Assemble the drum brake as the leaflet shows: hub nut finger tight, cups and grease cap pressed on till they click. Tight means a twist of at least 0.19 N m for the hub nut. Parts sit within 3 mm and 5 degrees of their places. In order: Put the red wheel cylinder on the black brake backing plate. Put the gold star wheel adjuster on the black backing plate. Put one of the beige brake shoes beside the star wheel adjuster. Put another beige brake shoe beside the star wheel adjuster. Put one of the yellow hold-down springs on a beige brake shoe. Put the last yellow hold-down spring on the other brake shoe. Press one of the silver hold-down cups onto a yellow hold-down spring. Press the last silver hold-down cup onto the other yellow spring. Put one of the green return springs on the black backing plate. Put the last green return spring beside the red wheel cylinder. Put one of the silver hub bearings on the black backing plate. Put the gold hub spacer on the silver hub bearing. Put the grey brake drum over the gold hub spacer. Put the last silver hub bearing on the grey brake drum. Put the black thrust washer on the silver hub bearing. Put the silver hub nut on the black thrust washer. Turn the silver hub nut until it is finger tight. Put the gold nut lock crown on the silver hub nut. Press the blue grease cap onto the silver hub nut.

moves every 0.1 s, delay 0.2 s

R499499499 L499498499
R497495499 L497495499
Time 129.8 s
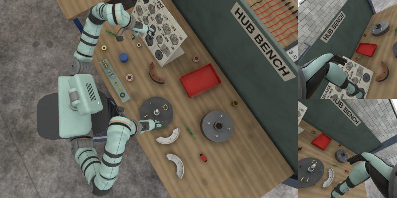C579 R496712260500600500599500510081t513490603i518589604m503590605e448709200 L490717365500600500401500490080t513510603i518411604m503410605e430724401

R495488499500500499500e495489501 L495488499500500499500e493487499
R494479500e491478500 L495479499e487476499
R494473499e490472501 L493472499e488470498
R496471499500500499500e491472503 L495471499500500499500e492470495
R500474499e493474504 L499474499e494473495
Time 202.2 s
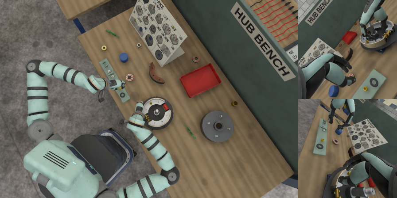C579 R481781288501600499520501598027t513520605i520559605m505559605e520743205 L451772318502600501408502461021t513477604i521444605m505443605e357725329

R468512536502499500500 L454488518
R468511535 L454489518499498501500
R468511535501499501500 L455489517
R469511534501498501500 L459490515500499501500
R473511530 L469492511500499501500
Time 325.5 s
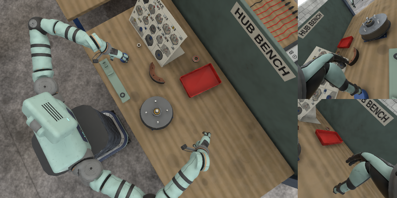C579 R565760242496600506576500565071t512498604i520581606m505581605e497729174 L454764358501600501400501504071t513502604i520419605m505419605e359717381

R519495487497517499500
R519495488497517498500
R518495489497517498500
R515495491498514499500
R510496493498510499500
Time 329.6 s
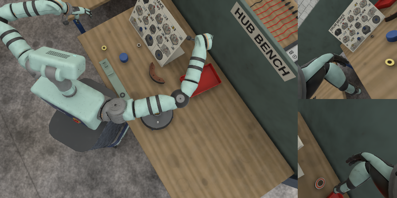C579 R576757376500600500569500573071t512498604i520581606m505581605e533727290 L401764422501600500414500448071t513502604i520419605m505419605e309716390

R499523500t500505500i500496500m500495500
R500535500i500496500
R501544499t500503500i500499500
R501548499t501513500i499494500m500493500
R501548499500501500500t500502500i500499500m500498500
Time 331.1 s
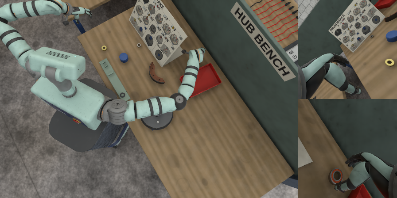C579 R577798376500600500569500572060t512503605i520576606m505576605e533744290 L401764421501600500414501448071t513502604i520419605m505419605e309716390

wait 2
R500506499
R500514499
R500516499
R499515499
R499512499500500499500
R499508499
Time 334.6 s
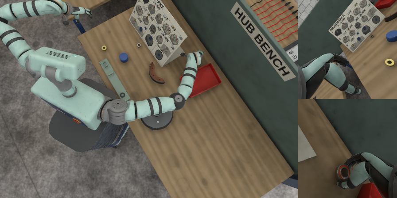C579 R577808376500600500569500572041t513512604i520566605m506566605e532749291 L401764422500600500414500448071t513502604i520419605m505419605e309716390

R499466499e502482499
R499463499
R499461499
R499461499
R499461499
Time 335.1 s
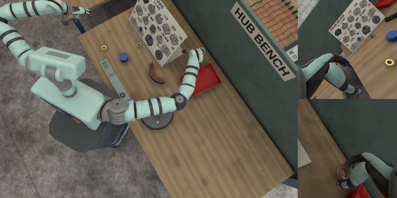C579 R577793376501600500569500572041t513512604i520566605m506566605e534740290 L401764421500600500414501448071t513502604i520419605m505419605e309716390

R499462499
R499462499
R498462499
R497461499
R495460499
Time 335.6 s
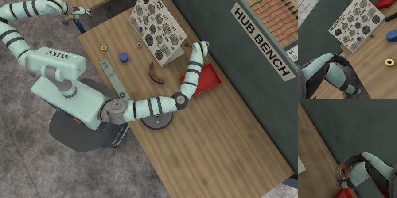C579 R577772376500600500569500572041t513512604i520566605m506566605e534733289 L401764421500600500414500448071t513502604i520419605m505419605e309716390

R488460500500498500500
R481461501500496500500
R472463502500494500500
R463467502500493500500
R455472502500492500500
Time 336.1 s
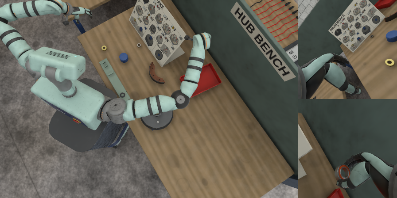C579 R571752376501600500566500575041t513512604i520566605m506566605e533725289 L401764422500600500414500448071t513502604i520419605m505419605e309716390

R450476503500491500500
R449478504500490501500e498488502
R449478504500490501500
R448478504500490501500
R448478504500490501500
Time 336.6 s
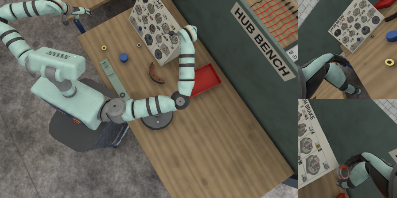C579 R549740378501600501555499584041t512512604i520565605m506566605e533719288 L401764421500600500414500448071t513502604i520419605m505419605e309716390

R448478504499490501500
R449479504499489500500
R448482504500489500500
R448487504500490501500
R449495503500490501500t503523495m499488497
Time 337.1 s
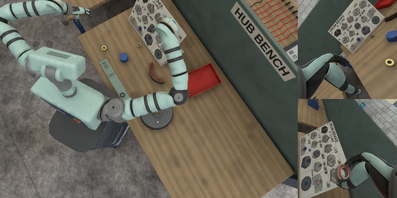C579 R518728381502600500536499593041t512512604i520565605m506566605e529712295 L401764422500600500414500448071t513502604i520419605m505419605e309716390

R452505503500491501500
R459517503500492501500
R467527502500493501500
R476535501500495501500
R485539500500497500500
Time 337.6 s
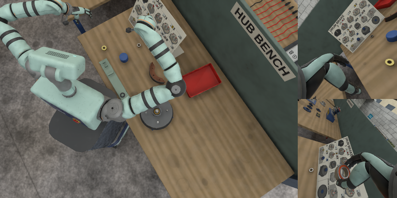C579 R493731384501600500520500598041t514512604i520565605m505565605e527712302 L401764422501600500414501448071t513502604i520419605m505419605e309716390

R492539499500498500500
R496538499
R498531499t500523495
R499522498
R499511498
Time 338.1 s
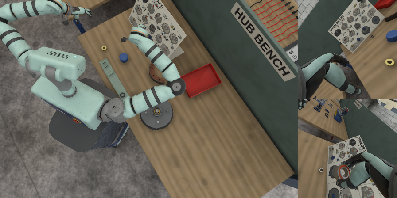C579 R487751384501600500516500599041t514512604i520565605m505565605e529721304 L401764422501600500414501448071t513502604i520419605m505419605e309716390

hold
R500498499
hold
hold
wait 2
R501499498
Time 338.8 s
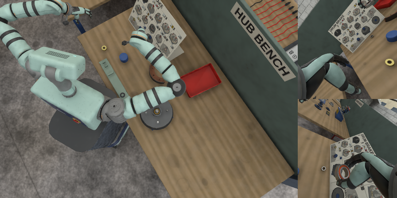C579 R486757384501600500516500599041t513512604i520565605m505565605e529724304 L401764422501600500414501448071t513502604i520419605m505419605e309716390

hold
hold
hold
B498499497
B493497487
B485494473
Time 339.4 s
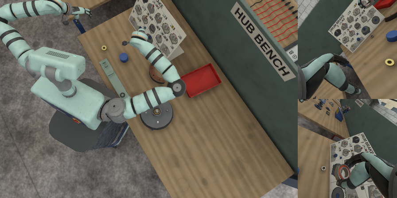C579 R487758384501600500516500599041t513512604i520565605m505565605e530724303 L401764422501600500414500449071t513502604i520419605m505419605e309716390

B478491459
B471488448
B466486438
B462485431
B460485428
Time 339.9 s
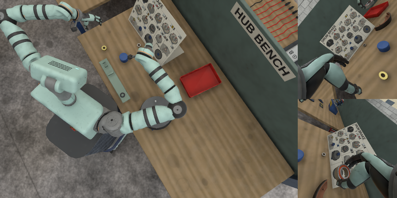C579 R498758358501600500530500595041t513512604i520565605m505565605e529724277 L418764408501600500408501461071t513502604i520419605m505419605e320716389

B460485428
B462485431
R499498501 B465486436
B470488445
Rt500522495 B476490456
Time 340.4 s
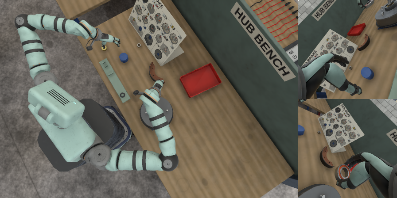C579 R509757307501600500554500584041t513512604i520565605m505565605e517724221 L445764375501600500401501487071t513502604i520419605m505419605e346716384

B483493469
B491496483
hold
hold
hold
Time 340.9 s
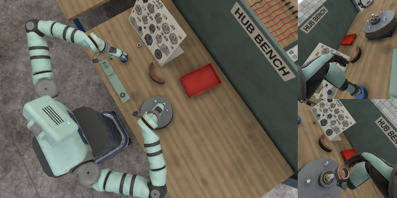C579 R509757282501600500564500577041t512512604i520565605m505565605e505725192 L454764358501600500400501499071t513502604i520419605m505419605e359717378

hold
hold
hold
hold
hold
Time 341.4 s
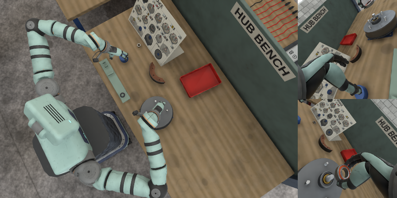C579 R509757283501600500564500577041t512512604i520565605m505565605e505724192 L454764359501600500400501499071t513502604i520419605m505419605e359716378

R499507500 L500505492500504500500t500496500i500502500m500503500
R499516500 L499512482500509500500t500491500i500508500m500509500
R499520500500499500500 L499518472500513500500t500488500i500511500m500512500
R499520500 L500523467500516500500t500494500i499502500m500503500
R499515500 L500526464500517500500t501481499i499508500m500508499
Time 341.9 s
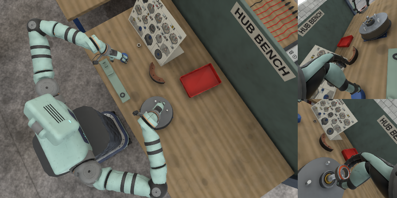C579 R509764283501600499563500577041t512512604i520565605m505565605e505728192 L454769352500600500401500511055t513495604i520426606m505427605e361718379

R499509500 L499527463500518500500t500498500i500504500m500503500
R499504500 L499526463500518500500t500489499i500507499m500507499
R499501500 L499526463500518500500t499506500i501500500m500499501
R499500499 L499526464500518500500i500499500
L499526464499518500500
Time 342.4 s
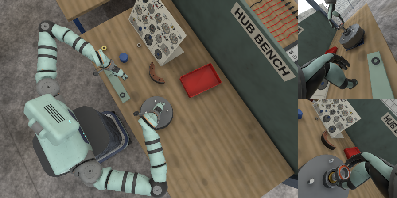C579 R509769284501600499563500577041t512512604i520565605m505565605e505731192 L454784332500600500410500544037t513484604i520433605m505434605e372728381

L500523467499516500500
L500520472500514500500
L499514479500510500500
L499508486500506500500
L499504492500504500500
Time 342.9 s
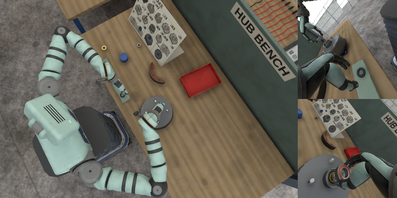C579 R509770284501600499563500577041t512512604i520565605m505565605e505731192 L454797316500600500426500567046t512490604i520432605m505431606e384738381

Rt502523495i498488498m501489497 L499502496
hold
hold
hold
L499498499
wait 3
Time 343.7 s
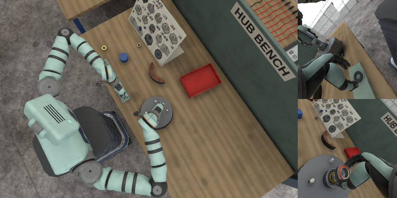C579 R509770284501600499563500577041t512512604i520565605m506565605e505731192 L454798314500600500428500569046t512490604i520432605m505431606e386740380

hold
R498503500501500501500
R498507500
R498510499
R499511499
R499513499
R499513499
